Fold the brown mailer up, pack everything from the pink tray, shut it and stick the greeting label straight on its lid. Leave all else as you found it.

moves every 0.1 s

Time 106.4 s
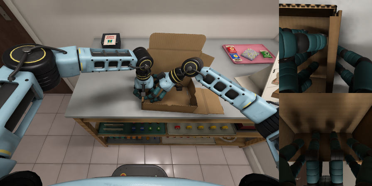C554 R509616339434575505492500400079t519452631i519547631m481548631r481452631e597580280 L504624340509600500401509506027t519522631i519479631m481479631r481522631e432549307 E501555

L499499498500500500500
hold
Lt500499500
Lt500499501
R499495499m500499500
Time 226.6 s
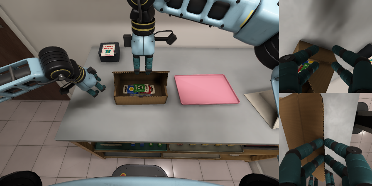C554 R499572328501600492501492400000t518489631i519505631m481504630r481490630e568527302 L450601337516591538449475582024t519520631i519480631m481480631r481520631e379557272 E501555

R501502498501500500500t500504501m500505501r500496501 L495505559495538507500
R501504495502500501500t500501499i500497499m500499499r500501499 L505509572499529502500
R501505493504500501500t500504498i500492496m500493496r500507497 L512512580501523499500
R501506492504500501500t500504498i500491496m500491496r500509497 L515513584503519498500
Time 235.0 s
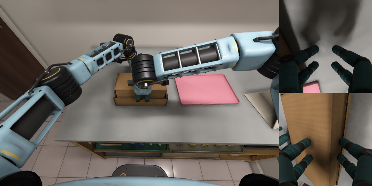C554 R500605332500593537500537407049t519466631i519532631m481531631r481466631e572534302 L498622383534591524500474597024t519520631i519480631m481478632r481520631e440564305 E501555

R500509494470500500500i500491498m500491498 Lm500502499
R500511496467500500500t500506499i500492498 Lm500502500
R500510498472500501500t500506500i500492499m500492499r500510499 Lm500501500
R499507498482500501500t500506500i500491499m500492499r500511499
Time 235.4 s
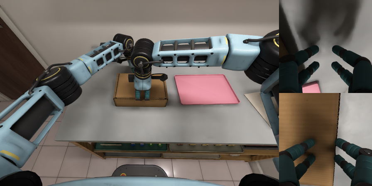C554 R500609330500600504499504400034t519474630i519524630m481523630r481473630e571539303 L498622383534591524500474597024t519520631i519480631m481480631r481520631e439564304 E501555

R503491504t500495501i500507501m500508501r500496501
R511468512t500492501i500510501r500491501
R513459517m500510501r500491501
R510469512t500497500r500496500
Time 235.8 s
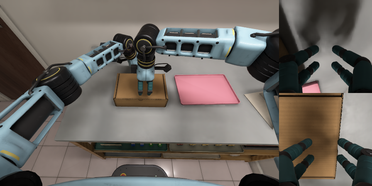C554 R502600334500600500500500400048t519467631i519531631m481531631r481468631e572537303 L498622383534591524500474597024t519520631i519480631m481480631r481520631e439564304 E501555

hold
hold
hold
hold
R519495512t500506500i500494500m500494500r500506500 L493473503t500499500m500501500r500499500
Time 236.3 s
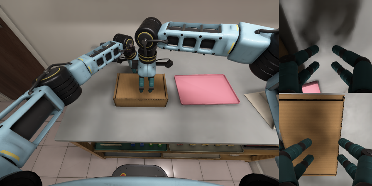C554 R503598335500600499500499400049t519467631i519532631m481532631r481467631e572536302 L498622383534591524500474597024t519520631i519480631m481480631r481520631e439564304 E501555

R537491525t500512500i500488500m500488500r500512500 L484449508501500501500t500496499i500505499m500506499r500494499
R552487535500501500500t500512500i500488500m500488500r500512500 L470438509506498504500t500499500i500499500m500501500r500499500
R556486537t500504499i500494499m500494499r500506499 L459446505513495508500i500500501
R556486538t500512496i500482494m500481494r500519494 L444460501521492513500
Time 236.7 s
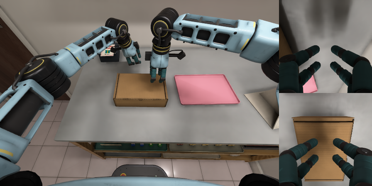C554 R517595345499600499499499400027t519478631i519521631m481521631r481478631e579536300 L490605386530590531499468595021t519518631i519481631m481482631r481518631e430558305 E501555

R552487536501501499500t500505499i500494498m500493498r500507498 L434472497527490516500t500501500
R537490525t500512497i500484494m500484494r500517494 L429479494530489518500
Rt500499501i500501501m500501501r500499501 L430485494531489518500
R507498503t500495502i500508503m500508503r500492503 L440502501528491514500
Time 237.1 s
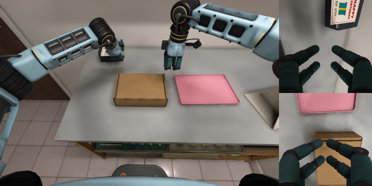C554 R531591355500600499498499400004t519488628i519509627m481508627r481492627e584536298 L467596387507578562497438579022t519519631i519481632m481481631r481519631e407555299 E501555

L451522509525494509500
R501500500i500507503 L460538517523497504500
Rr500497501 L467544519521499502500e490525487
L478533513515500501500
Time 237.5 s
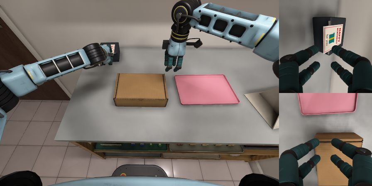C554 R532591355500600500498500400021t519481631i519519631m481518630r481481631e584536298 L452605392498559581498419559022t519519631i519481632m481481631r481519631e399561293 E501555

L489519505
L497506500
hold
hold
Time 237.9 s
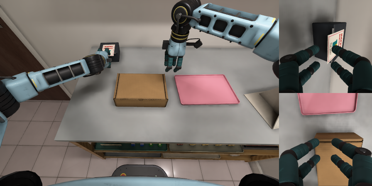C554 R532592355500600500498500400022t519481631i519519631m481519631r481481631e584536298 L449610394498553585499415553022t519519631i519481632m481481631r481519631e399564292 E501555

hold
L499501507
L498503515
L498504522
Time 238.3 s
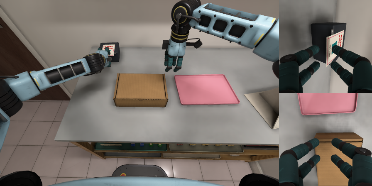C554 R532592355500600500498500400022t519481631i519519631m481519631r481481631e584536299 L448611397498553585499415553022t519519631i519481632m481481631r481519631e400564293 E501555

L499504522
L499502516
hold
hold
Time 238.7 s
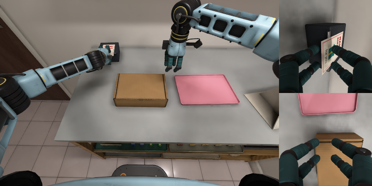C554 R532592355500600500498500400022t519481631i519519631m481519631r481481631e584536298 L448612402498553585499415553022t519519631i519481632m481481631r481519631e404565295 E501555

hold
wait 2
Lt500496500i500506499m500505500r500495500
hold
Lt500496500i500506499m500505500r500495500
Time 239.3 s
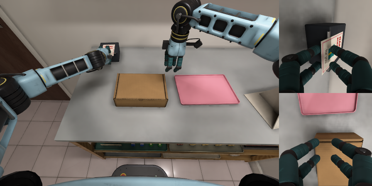C554 R532592355500600500498500400022t519481631i519519631m481519631r481481631e584536298 L448612402498553585499415553015t519516631i519485631m481485631r481515631e404565296 E501555

Lt500495500i500505500m500505500r500495500
Li500504500m500505500r500495500
Lt500495500i500504500m500505500r500495500
Lt500495500i500505500m500505500r500495500
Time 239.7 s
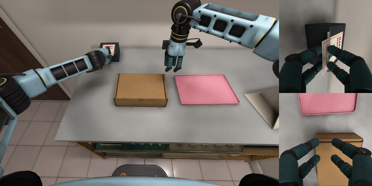C554 R532592355500600500498500400022t519481631i519519631m481519631r481481631e584536298 L448612402498553585499415553005t519510631i519490631m481490631r481510631e404565296 E501555

Lt500495500m500505500r500495500
Lt500495500i500504500m500505500r500495500
Lt500496498i500506497m500506497r500493497
Lt500487493i500521489m500521488r500479488
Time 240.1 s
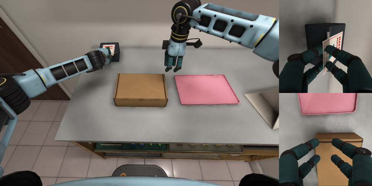C554 R532592355500600500498500400022t519481631i519519631m481519631r481481631e584536299 L448611403498553585499415553000t519507631i519492631m481493631r481507631e404565296 E501555

Lt500479486i500533477m500533476r500467476
Lt500476484i500535473m500535473r500464472
Li500533474
Lt500478486i500533474r500466473
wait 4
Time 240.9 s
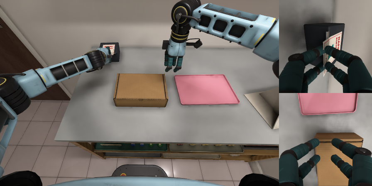C554 R532592355500600500498500400022t519481631i519519631m481519631r481481631e584536298 L448611403498552585499415552000t519505629i519495630m481495630r481505630e404565296 E501555

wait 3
L500498494
L501493489
L501480485498500500500
L501460482495500500500
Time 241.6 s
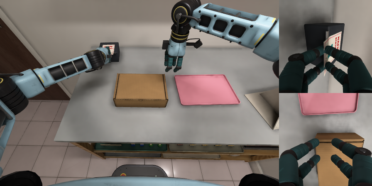C555 R532592355500600500498500400022t519481631i519519631m481519631r481481631e584536297 L448609400498553585499415553000t519505629i519495630m481495630r481505630e402564294 E501555

L500443485493500500500
L501436490491500500500e494465503
Re497498501 L501446493492500500500
L501466495
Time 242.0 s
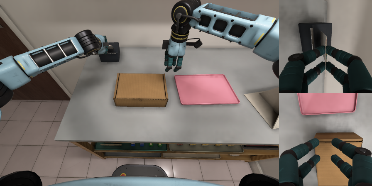C554 R532591355500600500498500400022t519481631i519519631m481519631r481481631e584535299 L448591397498560580498420560000t519505629i519495630m481495630r481505630e399554295 E501555

hold
L500494498
L500497499
hold
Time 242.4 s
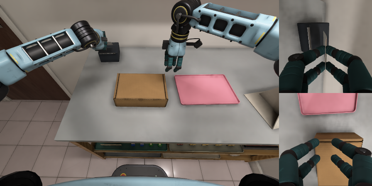C554 R532591355500600500498500400022t519481631i519519631m481519631r481481631e584535298 L448587396498561579498421561000t519505629i519495630m481495630r481505630e399552295 E501555

hold
hold
hold
L500498499
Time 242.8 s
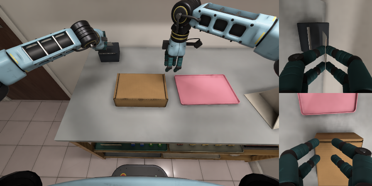C554 R532591355500600500498500400022t519481631i519519631m481519631r481481631e584535298 L448587396498561579498421561000t519505629i519495630m481495630r481505630e399552295 E501555

hold
hold
Lt500479487m500532475
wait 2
L520497481490502500500
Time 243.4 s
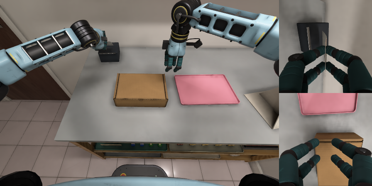C554 R532591355500600500498500400022t519481631i519519631m481519631r481481631e584535298 L448587396498561579498421561000t519505629i519495629m481495630r481505630e399552295 E501555

L539495463480503499500
L554493449473503500500
L560493444472503500500
L561493443479503500500
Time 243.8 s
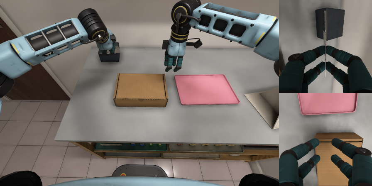C554 R532591355500600500498500400022t519481631i519519631m481519631r481481631e584535298 L463585382500579562500438579000t519505629i519495629m481495630r481505630e405548299 E501555

L560493442488502500500
L559494442
L559495442
L560495442
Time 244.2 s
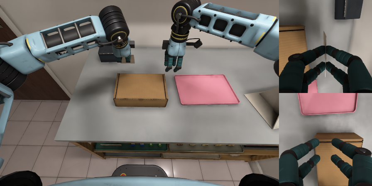C554 R532591355500600500498500400022t519481631i519519631m481519631r481481631e583535298 L483584363501584554501446584000t519505629i519495629m481495630r481505630e413546302 E501555

L557495445
L540496460
L521498477
hold
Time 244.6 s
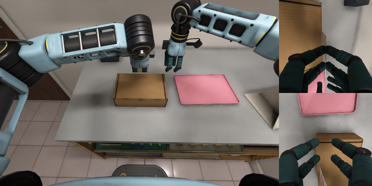C554 R532592355500600500498500400022t519481631i519519631m481519631r481481631e583535298 L497582349501584554501446584000t519505629i519495629m481495630r481505630e422545305 E501555

hold
hold
hold
hold
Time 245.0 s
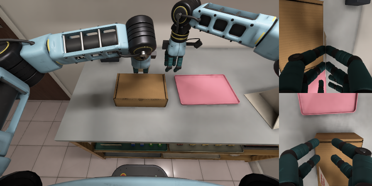C554 R532592355500600500498500400022t519481631i519519631m481519631r481481631e583535298 L498582349501585553501447585000t519505629i519495629m481495630r481505630e423545305 E501555

Rt500504500i500496500m500496500r500504500 L500510500
Rt500506498i500490497m500491497r500510497 L500519499
Rt500503500i500497500m500497500r500503500 L500525491501500500500
Rt500507498i500488496m500490497r500511496 L499524483503500500500
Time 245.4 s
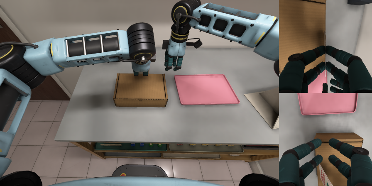C554 R532592355500600500498500400011t519486630i519513630m481513629r481487630e583535298 L498587348501585553502447585000t519505629i519495629m481495630r481505630e422547305 E501555

Rt500498501i500502501m500503502r500498501 L499524477505500500500e496507499
R497500498t500505498i500491497m500492497r500509497 L499525476506500500500e495509498
R483506499t500497501i500506502m500504502r500495502 L499526477508500500500
R467512499t500498501 L499527478510500500500
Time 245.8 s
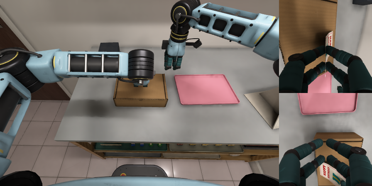C554 R530592355500600500498500400004t519488629i519509629m481510629r481491629e582535299 L498596341501581559502441581000t519505629i519495629m481496630r481505630e421551305 E501555

R455518499 L499530479512500500500
R450519499i500503501m500503501 L499528481513500500500
R450519499500501500500 L499520486i500532475r500465472
R450519498 L500510492505501499500
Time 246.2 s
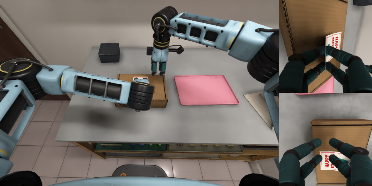C554 R515599355501600499498499400013t519485631i519515631m481514631r481486631e571539303 L498606335501572569501431572000t519505629i519495629m481496629r481505630e422557304 E501555

R450519497
R452519497 L500500498
R466519497 L500500498500500500500
R482518497502500501500
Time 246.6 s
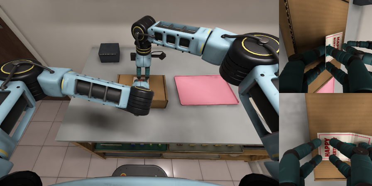C554 R500606355501600499497499400014t519485631i519515631m481515631r481485631e557543305 L498607335502571570501429571000t519505629i519495629m481495630r481505630e422557304 E501555

R494517497
R499516497502500501500
R501511497
hold
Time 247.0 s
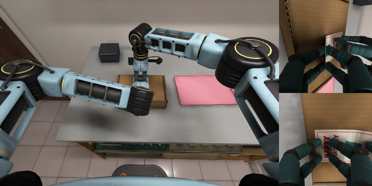C554 R498611355500600501497501400013t519485631i519514631m481514631r481485631e556545306 L498607335502571571501429571000t519505629i519495629m481495630r481505630e422557305 E501555

hold
Rm500502501
Ri500502501
Rt500500501
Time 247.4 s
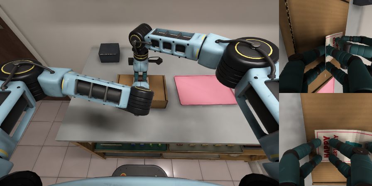C554 R498611355500600501497501400013t519485631i519514631m481514631r481485631e557545306 L498607335502571571501429571000t519505629i519495629m481496630r481505630e422558305 E501555

Lt500489495i500518490m500518490r500480489
Rm500502501r500499501 Lt500501500i500500501m500501500r500501500
Ri500502501 Lt500502500i500498500m500498500r500502500
Rm500503501 Lt500504500i500496500m500496500r500504500
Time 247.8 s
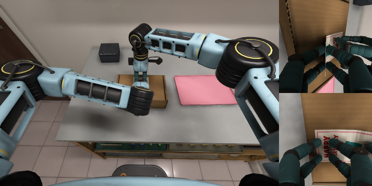C554 R498611355500600502497502400013t519485631i519514631m481514631r481485631e557545306 L498607335502571570501429571000t519508630i519493630m481494630r481508631e422558305 E501555

Lt500510500i500489500m500488500r500511500
Lt500514500i500486500m500484500r500513500
Ri500503501 Lt500509501i500489501m500484501r500510501
Lt500504501m500487500r500505500
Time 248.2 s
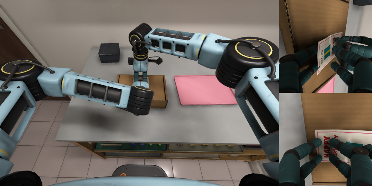C554 R498610355500600502497502400013t519485631i519515631m481515631r481486631e557544306 L498607335502571571501429571023t519520630i519481631m481480631r481519631e422558305 E501555

Rt500499501m500503501 Lm500491500
Rr500498501 Lm500493500
R501506498500500500500m500503501 Lm500495500
Lm500497500
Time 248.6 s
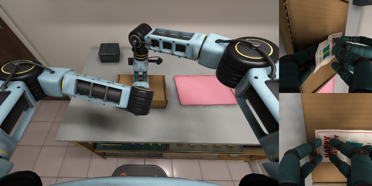C554 R498610355500600502497502400013t519486631i519515631m481515631r481486631e557544306 L498607335502571571501429571025t519520631i519480631m481475631r481520631e422558305 E501555

Rt500498501 Lm500499501
Rm500502501r500497501 L500499499500500500500m500501501
Lm500505500
Ri500501501 Lm500505500
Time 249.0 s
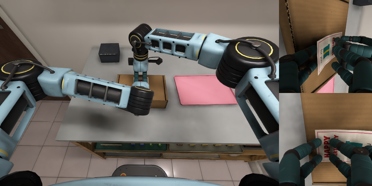C554 R498611355500600502497502400014t519486631i519515631m481515631r481486631e557544306 L498607335502571571501429571025t519520631i519480631m481476631r481520631e422558305 E501555

Rt500498501 Lm500504500
Rr500497501
hold
Rt500498501r500497501 L500501501m500501500
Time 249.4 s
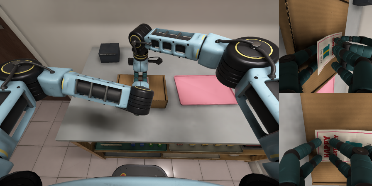C554 R498611355500600502497502400013t519485631i519515631m481515631r481485631e557544306 L498607335502571571501429571025t519520631i519480631m481479631r481520631e422557305 E501555

hold
hold
hold
R501507500495500500500 L500499494
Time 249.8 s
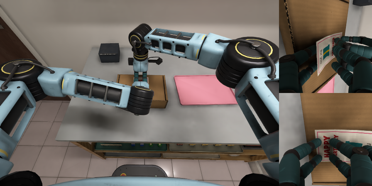C554 R498610355500600502497502400013t519485631i519515631m481515631r481485631e557544306 L498607336501571571501429571025t519520631i519480631m481479631r481520631e422558305 E501555

R501508501493500500500 L500497487
R501508500496500500500i500502500r500496501 L499496480e501492502
R501508498503500500500t500497501i500500499m500500499 L497495477e503488502
R501508497508500500500t500496501m500499499r500495502 L493493472e502484502
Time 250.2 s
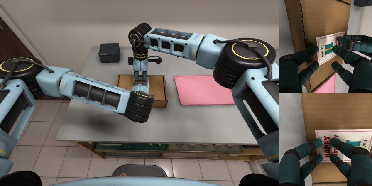C554 R498611355501600501497501400014t519486631i519516631m481516631r481486631e555545306 L497606329502571571501429571025t519520631i519480631m481479631r481520631e422556305 E501555

R501506496509500500500 L487490471499500500500e496478501
R501498497507499500500i500499500m500499500 L472485479493500500500e473474495
R501489495503500500500t500499500r500499500 L456480491486500501500
R500487486499500500500t500505499i500496499m500496499r500507498 L445477502483499501500
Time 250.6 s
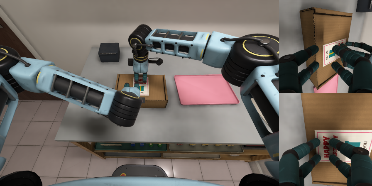C554 R498609354500600508497508400015t519483631i519515631m481515631r481483632e559542305 L487600322502577564502436577025t519520631i519479631m481479631r481520631e415548303 E501555

R499488473495500500500t500502500i500500501m500500501r500502500 L442475507483499501500
R499494464493500500500t500501500r500501500 L441475511484500501500
R500498463493500500500i500502501m500502501 L442476515486500500500
R501504474493500500500 L442477519487500500500
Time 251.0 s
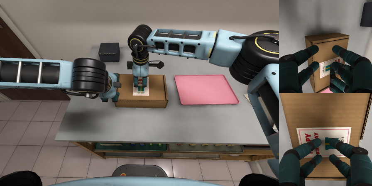C554 R498607343500600502497502400013t519485631i519514631m481515631r481485631e564541305 L467592326502587549502451587025t519520631i519479631m481479631r481520631e393543291 E501555

R501510486 L442478520487500500500
R501514495496500500500 L442478520487499501500
R501515498497500500500 L446479518488500501500
R501511499501500500500 L462485512492500501500
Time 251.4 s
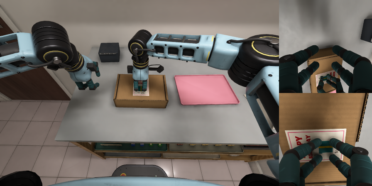C554 R498610341500600498497498400013t519486631i519515631m481515631r481486631e564543305 L449585333501593536502464593025t519520631i519479631m481479631r481520631e382542278 E501555

R501507497506500500500 L480491506
R501507496509500500500
R501506496510500500500r500498501
R501506497507500500500 L501500500500499500500
